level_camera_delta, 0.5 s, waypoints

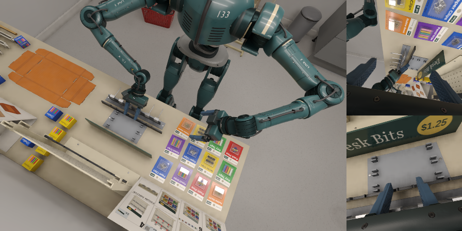R -140 837 362, -29 77 -57, -89 0 46, 48. L 169 689 263, -57 77 29, -46 0 -89, 110. Base. Camera 878, 8 91 40, 100 -9 0

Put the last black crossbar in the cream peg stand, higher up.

R500500500500500500476
